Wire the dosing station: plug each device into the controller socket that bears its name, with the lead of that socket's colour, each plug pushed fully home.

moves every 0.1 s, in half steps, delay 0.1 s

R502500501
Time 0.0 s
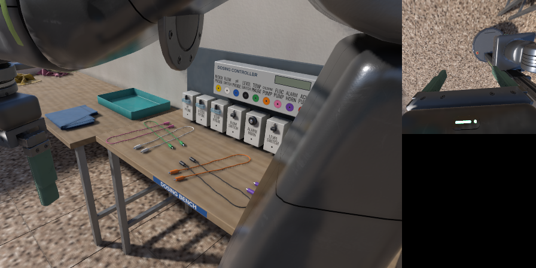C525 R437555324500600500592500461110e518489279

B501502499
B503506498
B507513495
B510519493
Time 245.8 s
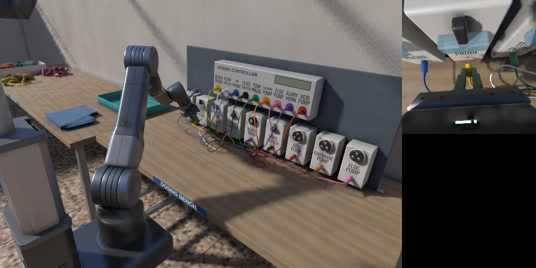C525 R494639586539583540571500430013e447542488

R512498512
R514498513
R516496513
R517496516
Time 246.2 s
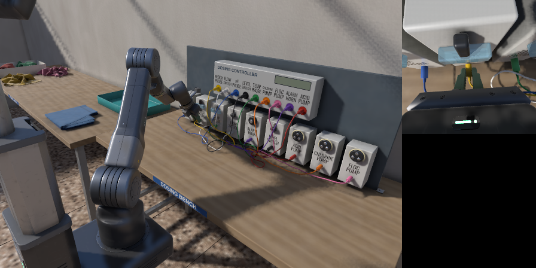C525 R497639588539583539571500430013e448544490

hold
hold
R507498505
R502498501503500497517
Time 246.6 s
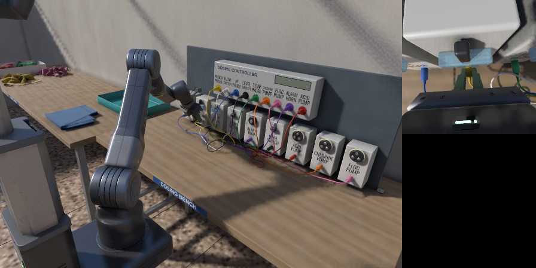C525 R497639589538584539571500430013e449545491

R501498498503500499500
hold
hold
hold
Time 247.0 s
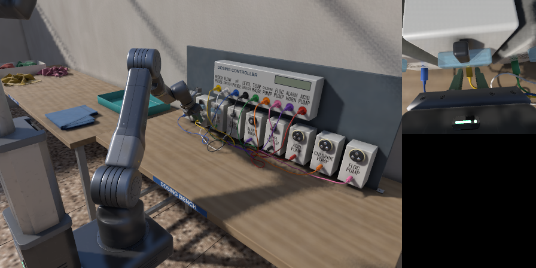C525 R498639589539583539571500430030e449545491

R499496497
hold
hold
hold
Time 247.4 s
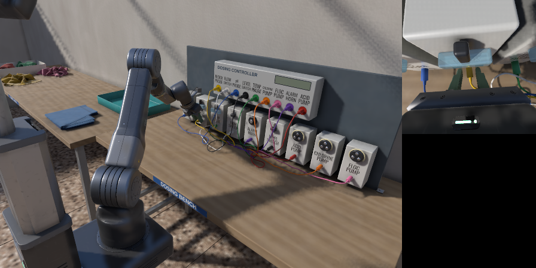C525 R497639589539583540571500430030e449545490

hold
R494486493500500500520
R485474489
R463466495
R442462504
R430452507502498501500
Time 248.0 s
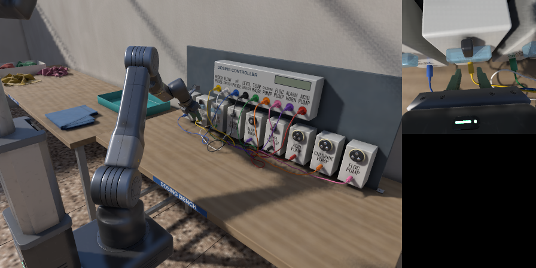C525 R493635588539583540571500430047e446542488

R430438501504496500500
R459418474507496499500
R490406441508498497500
R495402426503500497500
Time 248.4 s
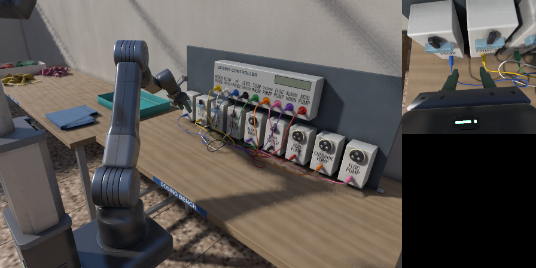C525 R480622587538582543573502431050e440535481

R484410426497502501500
R476426433495504502500
R478440440493504501500
R482460455
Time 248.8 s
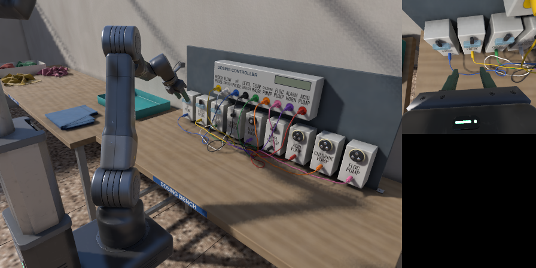C525 R478603572539581543572502431050e438524463

R489474474497502503500
R495488487
hold
hold
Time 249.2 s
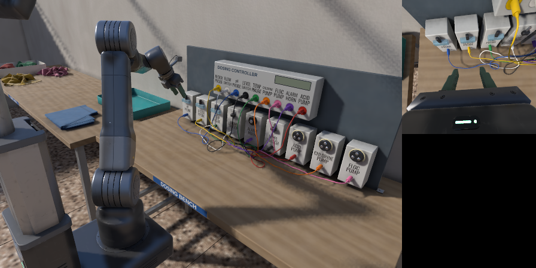C525 R475596566539583540571501430050e437521456

hold
hold
hold
hold
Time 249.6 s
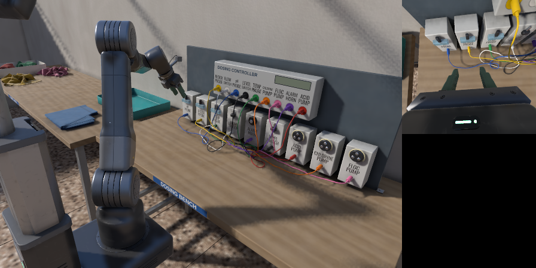C525 R475597566539583540571500430050e437521456

hold
hold
hold
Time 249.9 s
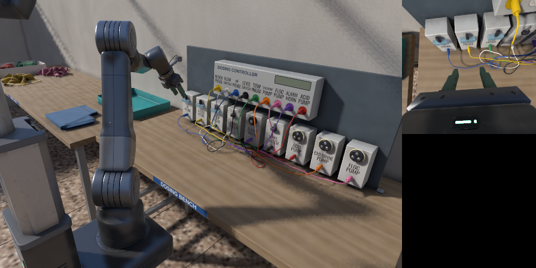C525 R475597566539583540571500430050e437521456

hold
R502498496
done
